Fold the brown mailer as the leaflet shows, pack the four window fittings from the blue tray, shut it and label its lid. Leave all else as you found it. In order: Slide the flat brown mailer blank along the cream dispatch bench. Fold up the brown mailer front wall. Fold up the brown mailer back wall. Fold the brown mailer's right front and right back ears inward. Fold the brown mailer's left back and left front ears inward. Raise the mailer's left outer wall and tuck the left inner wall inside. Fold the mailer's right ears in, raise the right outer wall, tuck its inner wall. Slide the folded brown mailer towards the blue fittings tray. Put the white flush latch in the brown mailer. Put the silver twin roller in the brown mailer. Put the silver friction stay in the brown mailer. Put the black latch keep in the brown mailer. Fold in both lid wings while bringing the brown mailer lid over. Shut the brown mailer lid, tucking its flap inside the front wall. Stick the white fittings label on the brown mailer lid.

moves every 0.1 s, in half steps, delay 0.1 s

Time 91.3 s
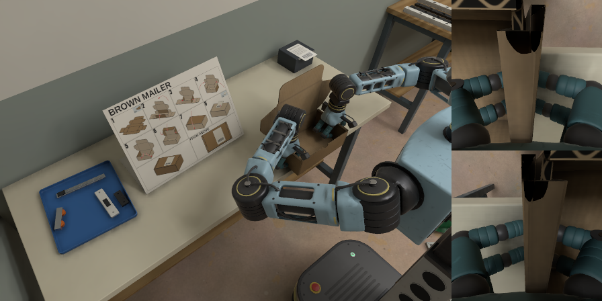C549 R582730464500600500420500440004t519494608i519514608m481514608r481493608e654673475 L537730429500600499421499439005t519507608i519486609m481486609r481507607e501677358

B510569500
B510571500
B510571500
B510570500
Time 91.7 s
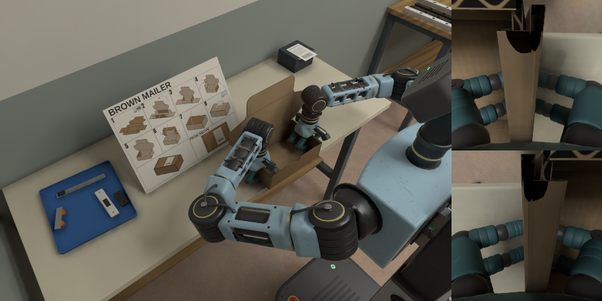C549 R556730449500600500420500440004t519494608i519514608m481514608r481493608e628673461 L510730415500600499421499439005t519507608i519486609m481486609r481507607e475677344

B509567500
B509564500
B508558501
B507552501
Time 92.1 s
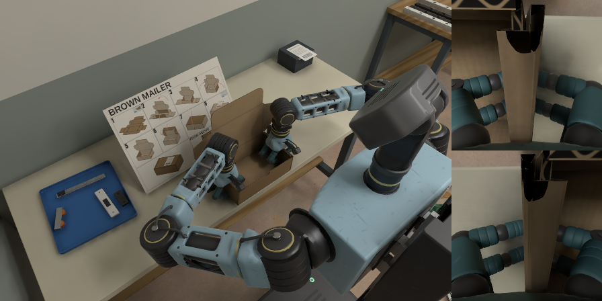C549 R531730435500600500420500440004t519494608i519514608m481514608r481493608e604673448 L485730401500600500421500439005t519507608i519486609m481486609r481507607e451677331

Li500505495m500506495r500494496 B506545500
B506538500
B504529500
B503520500
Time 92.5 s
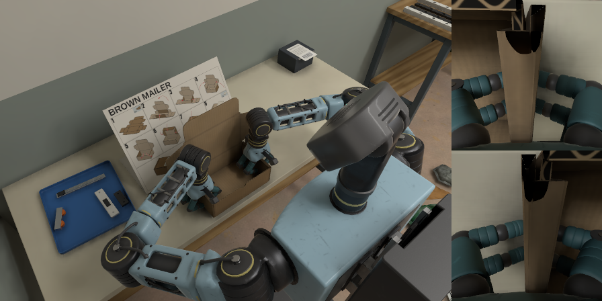C549 R513730426500600500420500440004t519494608i519514608m481514608r481493608e589673440 L468730391500600500421500439005t519507608i519486608m481486609r481507608e437677322

B501510500
hold
hold
hold
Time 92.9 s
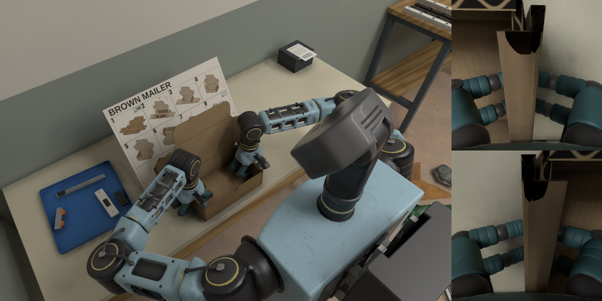C549 R511730425500600500420500440004t519494608i519514608m481514608r481493608e587673438 L466730390500600500421499439005t519507608i519486608m481486609r481507608e434677321

hold
hold
Rt500503498i500496497m500496497r500504497 L500498497500500500500t500498499i500504498m500504497r500496498
R500494497t500501499i500499499m500499499r500501499 L500492497t500499499i500501499m500501499r500499499
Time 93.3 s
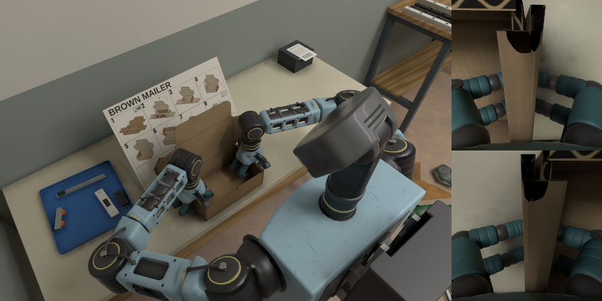C549 R512730425500600500420500440004t519494608i519514608m481514608r481493608e587673438 L466730390500600500421499439005t519507608i519486608m481486609r481507608e434677321

R500472497t500499500i500501500m500501500r500499500 L500470497t500501500i500499500m500499500r500501500
R501446499t500496500i500503500m500503500r500496500 L500440500t500504500i500497500m500497500r500503500
R501416499t500493500i500505500m500505500r500493500 L501408499t500507500i500495500m500495500r500507500
R506400500t500484500i500512502m500512502r500484500 L497390497t500518501i500484505m500484504r500520501
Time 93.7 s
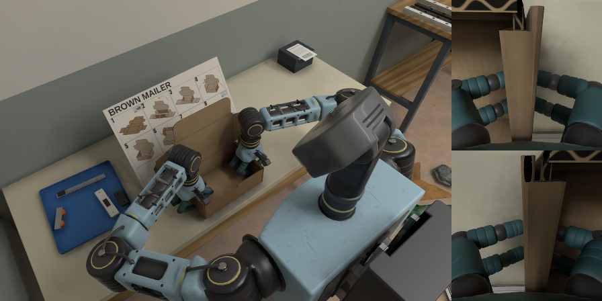C549 R512723425500600500420500440011t519490609i519517609m481517609r481490609e587670439 L466723390500600500421499439011t519511609i519483609m481483609r481510608e434675322

R524400505t500487500i500509501m500509501r500487500 L477390484t500528512i500474520m500474519r500531514
R548416510i500504500m500504500r500491500 L453406467t500524514i500481516m500481516r500525514
R572444516t500498500i500499499m500499499 L431440455500498500500i500487509m500488509r500517512
R583466519 L420474449t500506505
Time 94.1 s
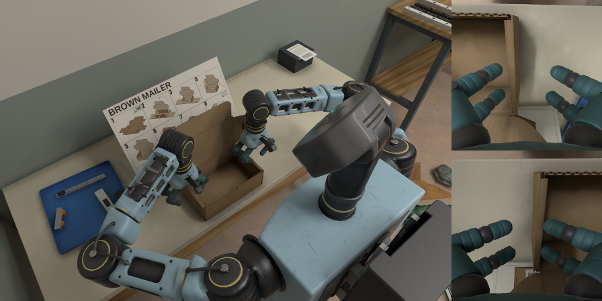C549 R517709426499600500420500440031t519477609i519525609m481524609r481478609e592665440 L460707387500600500421500439060t519538622i519462625m481461624r481537621e431668318

R590484520i500498500 L413504453
R593490521 L411522460500498500500
R594492522 L411534468499496501500
R594492522 L412536475
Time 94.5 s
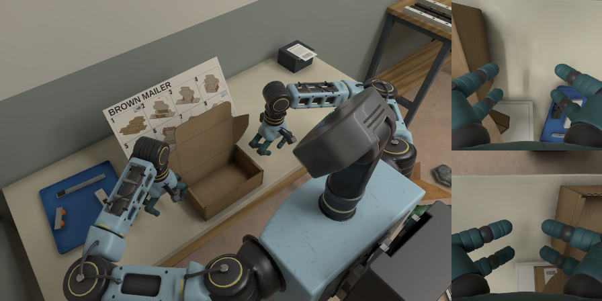C549 R534706430499600500420499440029t519478609i519523609m481523609r481477609e608663438 L444710379500600500422500438064t519540624i519460624m481461624r481540624e429668306

R594492522 L414534487499496501500
R593492523 L419528501
R593492523 L431524520500496500500
R591492522 L449522533e502500531
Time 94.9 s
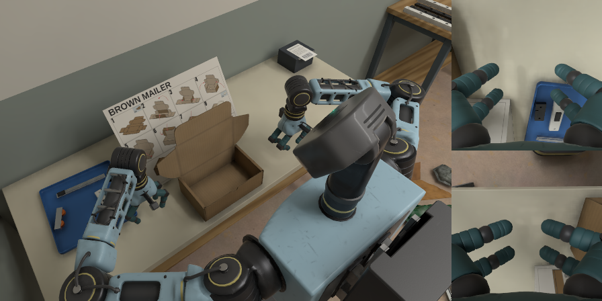C549 R547705434499600500420499440029t519478609i519523609m481523609r481477609e624660432 L432714379501600500423500436064t519540624i519460624m481461624r481540624e429668304

R593490521 L472514529501498501500
R593490521 L489506518
R586490519
R576492517
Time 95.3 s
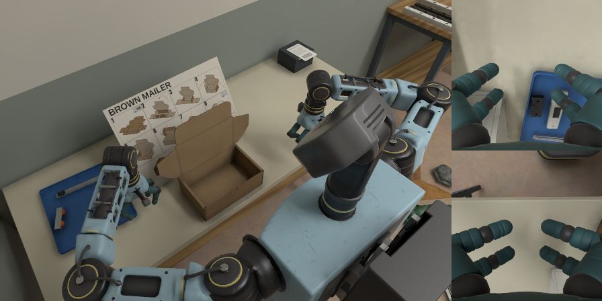C549 R562704437499600500420499440029t519478609i519523609m481523609r481477609e637656422 L428716383500600500423500436064t519540624i519460624m481461624r481540624e429668307

R551494510
R527498505
hold
hold
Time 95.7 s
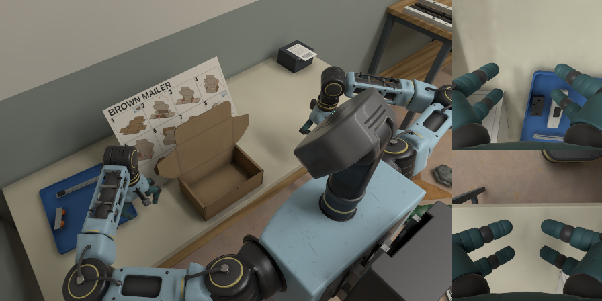C549 R568703439499600500420500440029t519478609i519523609m481523609r481477609e642654417 L428716383500600500423500436064t519540624i519460624m481461624r481540624e429668307

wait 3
R500498497
L500500497
R500496497
hold
hold
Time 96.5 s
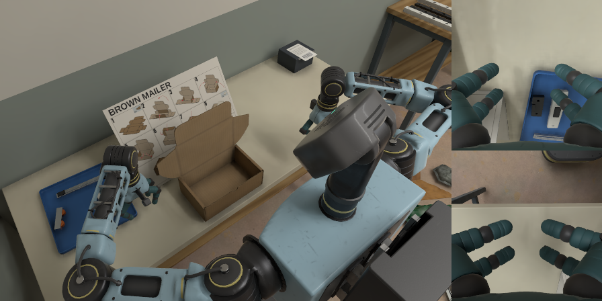C549 R568703439500600500420500440029t519478609i519523609m481523609r481477609e642654417 L428716383500600500423500436064t519540624i519460624m481461624r481540624e429668307

hold
B501500500
B508504500
B520512500
R496500501 B534521501
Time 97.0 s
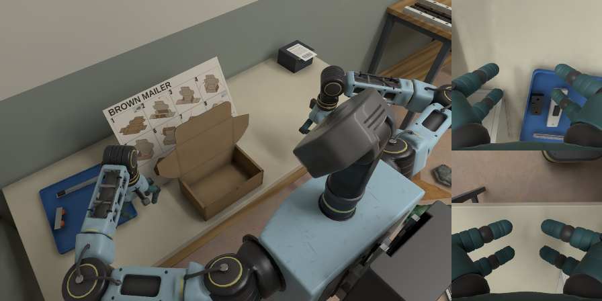C549 R566703440499600500420499440029t519478609i519523609m481523609r481477609e638654419 L426715385499600500423500436064t519540624i519460624m481461624r481540624e425668309

B544526501
B547528501
B544527501
B535522501
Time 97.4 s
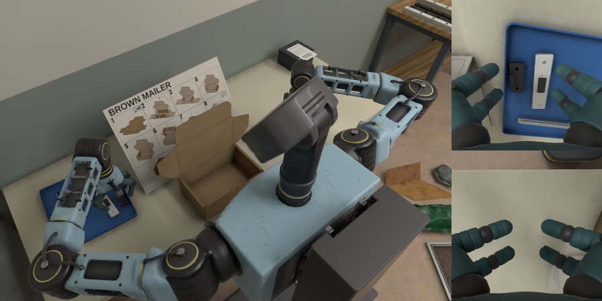C549 R543703449500600500421500439029t519478609i519523609m481523609r481477609e617654427 L403717393500600500424500435064t519540624i519460624m481461624r481540624e405668316

B523513500
R509498495
hold
hold
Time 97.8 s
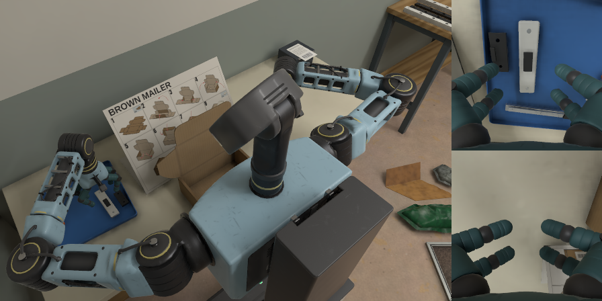C549 R538703451500600500421500439029t519478609i519523609m481523609r481477609e612653429 L398716395500600500424500435064t519540624i519460624m481461624r481540624e399668318

hold
hold
hold
hold
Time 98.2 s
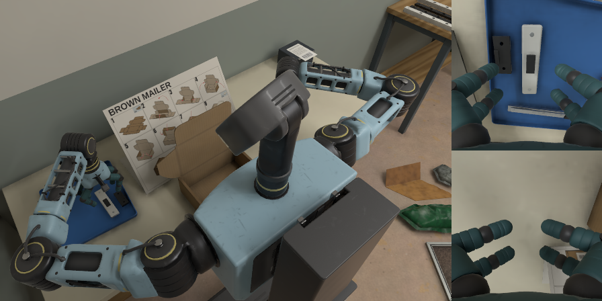C549 R538703452500600500421500439029t519478609i519523609m481523609r481477609e612654430 L398716395500600500424500435064t519540624i519460624m481461624r481540624e399668319

R503498497500500500500
hold
hold
hold
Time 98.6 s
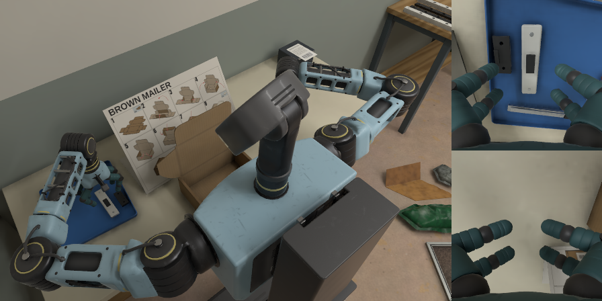C549 R538703451500600500420500439029t519478609i519523609m481523609r481477609e611654430 L398716395500600500424500435064t519540624i519460624m481461624r481540624e399668319

L500520489500502500500t500493493i500507493m500506493r500493493
L504540480500504500500
L504558478t500494493i500506493m500506493r500494493
L502564482t500494494i500506494m500506494r500494494
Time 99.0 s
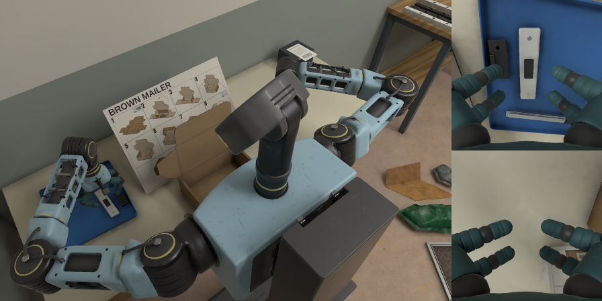C549 R538703451500600500420500439029t519478609i519523609m481523609r481477609e611654430 L398721393500600500423500437051t519533617i519466618m481466618r481534618e399670317

L502558487500502500500t500494495i500506495m500506495r500494495
L502546493i500505495m500505495r500495495
L500528497t500497497i500504496m500504496r500496496
L501518499t500497497r500497497
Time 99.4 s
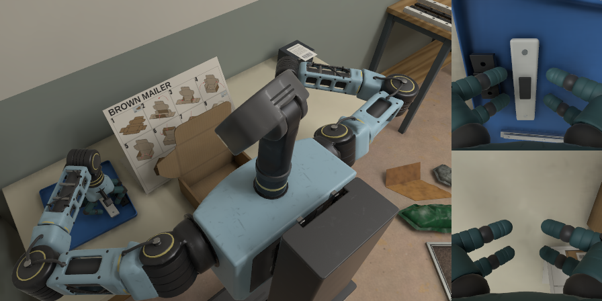C549 R538703451500600500420500439029t519478609i519523609m481523609r481477609e611654430 L398730392500600500422500437039t519528612i519472612m481472612r481528612e400672315

Li500503498m500503498r500497498
Lt500497498i500503498m500503498r500497498
Lt500496499i500504499m500504499r500496499
Lt500496499i500504499m500504499r500496499
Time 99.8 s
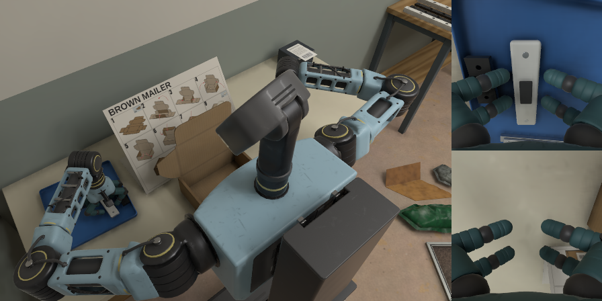C549 R538703451500600500420500439029t519478609i519523609m481523609r481477609e611654430 L398730392500600500422500437032t519524609i519476609m481476609r481524609e400673315

Lt500495500i500505500m500505500r500495500
L500500497t500495500i500505500m500505500r500495500
L500496497t500495500i500505500m500505500r500495500
L500488497t500499499i500502499m500502499r500498499
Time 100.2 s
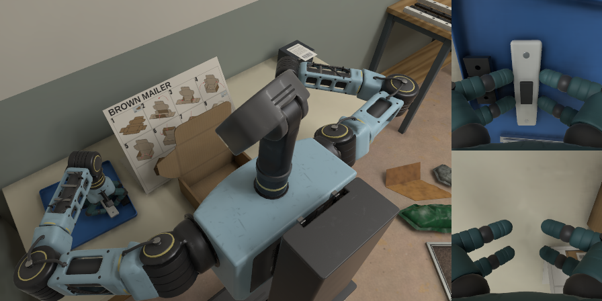C549 R538703451500600500421500439029t519478609i519523609m481523609r481477609e611654430 L398730392500600500422500437024t519520610i519479610m481479610r481520609e400673315

L500474497t500496497i500507496m500507496r500494496
L500460500t500493494i500512492m500511492r500489492
L501444499i500513491m500512491r500488491
L501438499i500512492m500512492r500489493
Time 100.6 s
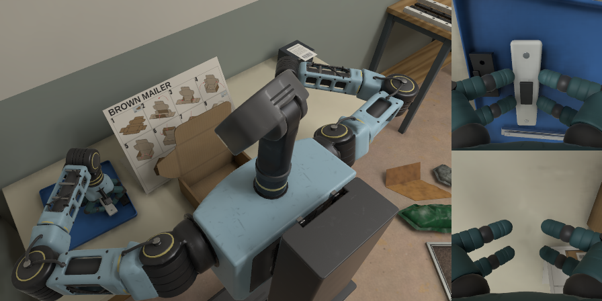C549 R538703451500600500420500439029t519478609i519523609m481523609r481477609e611654430 L398725392500600500422500437022t519519608i519480609m481481608r481519608e399671315

L501450499m500511493
hold
hold
hold
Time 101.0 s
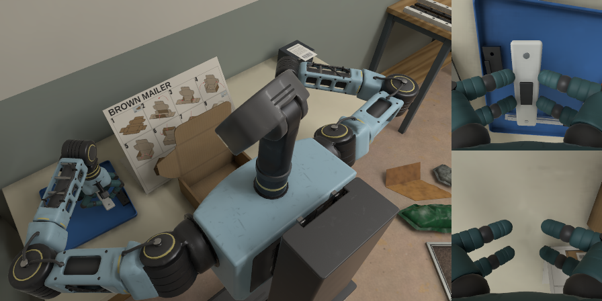C549 R538703451500600500420500439029t519478609i519523609m481523609r481477609e611654430 L398719392500600500422500437022t519519608i519480608m481481608r481519608e399669315

hold
L519480494
L542458489
L569430483
L587412480
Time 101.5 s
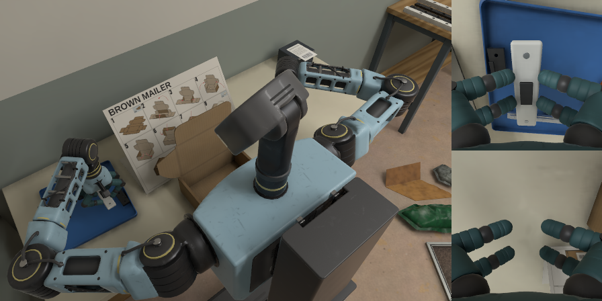C549 R538703451500600500420500439029t519478609i519523609m481523609r481477609e611654430 L402715391500600500422500437022t519519608i519480608m481481608r481519608e399668315

L602404475e495468510
L609404473499502499500e495466515
L613406469e496452522
L615412468e497440527
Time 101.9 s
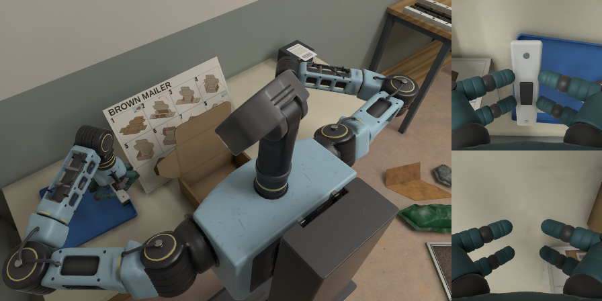C549 R538703451500600500420500439029t519478609i519523609m481523609r481477609e611654430 L418700388499600501422500437022t519519608i519480608m481481608r481519608e398663316

L610424469e497438527
L606438470e502440528
L606452473499502499500e504450537
L610464478e508452547
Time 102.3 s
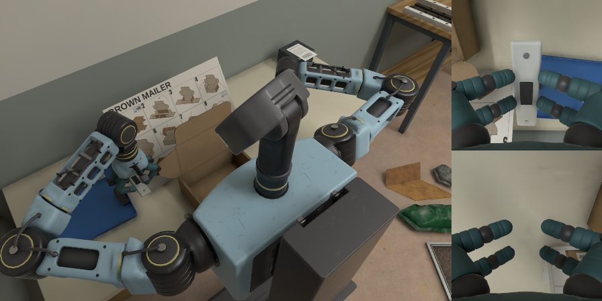C549 R538703451500600500420500439029t519478609i519523609m481523609r481477609e611653430 L436688383499600501422500438022t519519608i519480608m481481608r481519608e398653321

L614478485e513452559
L615492492
L612508503
L606524514500502497500
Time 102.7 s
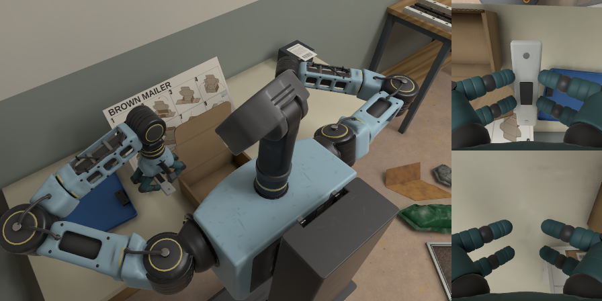C549 R538703451500600500420500439029t519478609i519523609m481523609r481477609e611654430 L457685381499600500421499439022t519519608i519480608m481481608r481519608e401646332

L598536527
L593546539500502497500
L591558555
L592568568e565518600
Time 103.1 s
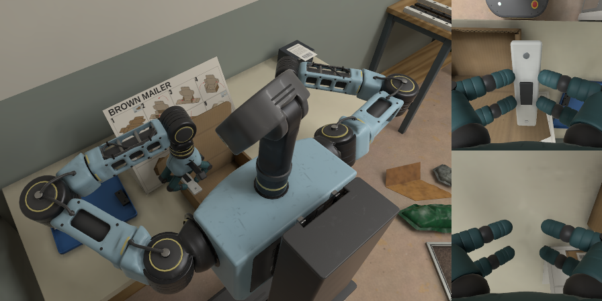C549 R538703452500600500421500439029t519478609i519523609m481523609r481477609e611654430 L470691386499600500421499439022t519519608i519480608m481481608r481519608e408647348

L592576579
L588578587501502499500
L583580590
L574582589
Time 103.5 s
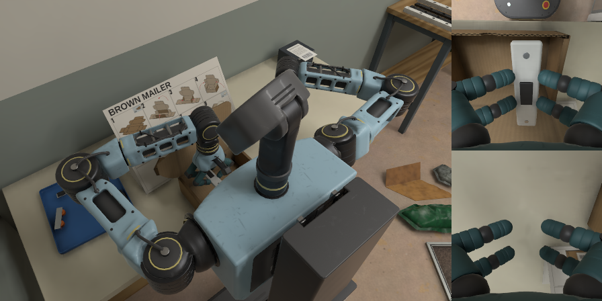C549 R538703452500600500420500439029t519478609i519523609m481523609r481477609e611654430 L485703399500600498420499440022t519519608i519480608m481481608r481519608e420651364

L555592569
L534600542t500494497i500512492m500511492r500490494
L516600518
L504590504
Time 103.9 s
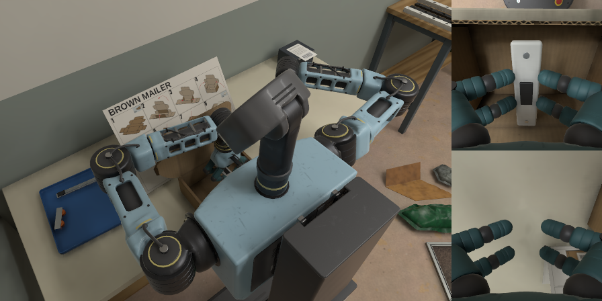C549 R538703452500600500420500439029t519478609i519523609m481523609r481477609e611654430 L494718410500600498420499440022t519519608i519480608m481481608r481519608e429659371

L501572499
L500552497
L500530497
hold
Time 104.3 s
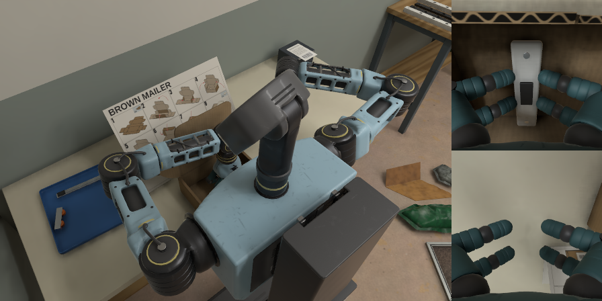C549 R538703452500600500421500439029t519478609i519523609m481523609r481477609e611654430 L494730411500600499420499440022t519519608i519481608m481481608r481519608e430664370

hold
hold
hold
Lt500497499i500506497m500506497r500495498
